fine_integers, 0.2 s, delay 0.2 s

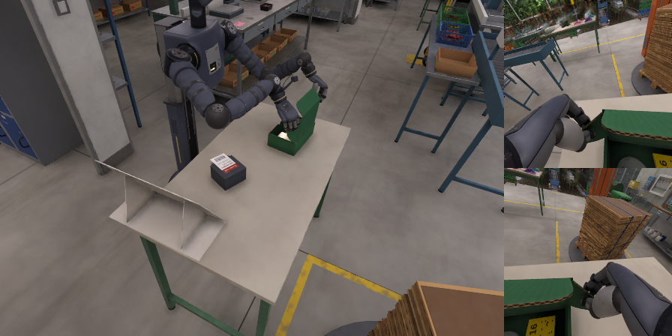R 576 -104 988, 16 30 -94, 78 -62 -6, 0, tips 16 40 124, 21 53 125, 4 52 125, -12 50 122, -28 50 109. L 625 169 988, 5 -33 -94, -95 -32 6, 0, tips 16 -39 123, 17 -51 124, 5 -50 125, -13 -48 122, -27 -49 109. Base. Camera 783 -1200 1721, -25 69 -68, 92 38 4
57617,-10371,98832,-26304,-12477,-4138,0,1600,3987,12351,2147,5262,12480,429,5168,12460,-1214,5003,12158,-2761,4968,10913,62540,16900,98790,23458,-16658,3505,0,1550,-3868,12334,1697,-5127,12443,473,-5013,12488,-1262,-4762,12172,-2707,-4863,10896,0,0,0

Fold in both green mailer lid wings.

56463,-9268,98836,-27976,-6696,-4252,0,1850,6571,11046,1988,3871,11829,504,4465,12051,-1155,4646,12003,-2769,5002,10911,61063,16165,98803,25999,-11247,3605,15,1829,-6511,11092,2001,-3738,11788,493,-4340,12137,-1154,-4423,12007,-2713,-4856,10896,7,0,2
